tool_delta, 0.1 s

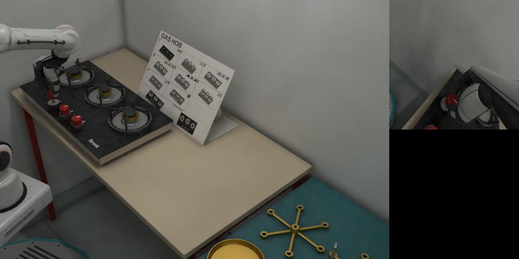R -550 1073 1636, 1 100 -1, -75 2 66, 26, tips 21 44 176, 34 90 177, 8 91 177, -15 61 79, -31 59 72. Base. Camera 1187, 0 61 79, 100 0 0

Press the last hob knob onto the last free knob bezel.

R501499506500500500485t503533488i497482494m500483493r500501500l501500500 B500500500
